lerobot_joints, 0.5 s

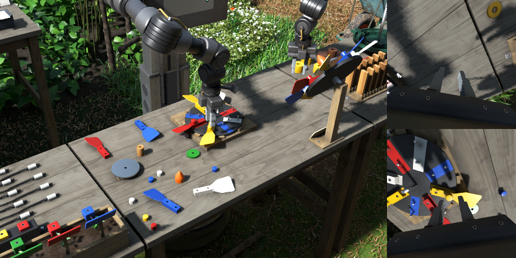R joints 90 4 -122 106 -60 -9 -72, 421 -65 93, 1 0 -100, 99 -15 1, 32. L joints 99 64 -125 129 -66 -14 -68, 350 400 145, 0 0 -100, 62 78 0, 33. Torso joints 882. Base. Camera 1664 -814 1119, -71 38 -59, 48 88 0
{"right_j1.pos": 89.7, "right_j2.pos": 4.3, "right_j3.pos": -121.5, "right_j4.pos": 105.7, "right_j5.pos": -59.8, "right_j6.pos": -8.7, "right_j7.pos": -71.9, "right_grip.pos": 29, "left_j1.pos": 98.8, "left_j2.pos": 64.5, "left_j3.pos": -125.3, "left_j4.pos": 129.4, "left_j5.pos": -65.9, "left_j6.pos": -13.8, "left_j7.pos": -67.9, "left_grip.pos": 30, "t1.pos": 882.2, "forward.pos": 0.0, "left.pos": 0.0, "turn_left.pos": 0.0}

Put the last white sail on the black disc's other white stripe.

{"right_j1.pos": 92.7, "right_j2.pos": 11.0, "right_j3.pos": -124.3, "right_j4.pos": 94.9, "right_j5.pos": -56.4, "right_j6.pos": -0.4, "right_j7.pos": -88.0, "right_grip.pos": 29, "left_j1.pos": 98.6, "left_j2.pos": 64.4, "left_j3.pos": -125.3, "left_j4.pos": 129.3, "left_j5.pos": -65.7, "left_j6.pos": -13.9, "left_j7.pos": -68.0, "left_grip.pos": 30, "t1.pos": 883.3, "forward.pos": 0.0, "left.pos": 0.0, "turn_left.pos": 0.0}
